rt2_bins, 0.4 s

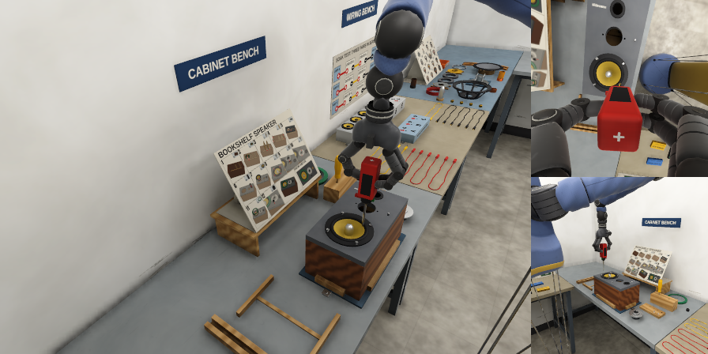R 538 -115 383, 2 0 -100, -99 10 -2, 35, tips 0 -29 158, 15 28 160, -15 29 160. Base. Camera 437 629 890, 40 -73 -56, -90 -44 -6

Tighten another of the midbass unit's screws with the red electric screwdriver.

0 132 147 106 128 128 128 221 128 128 128 128 128 128 128 128 128 128 128 128
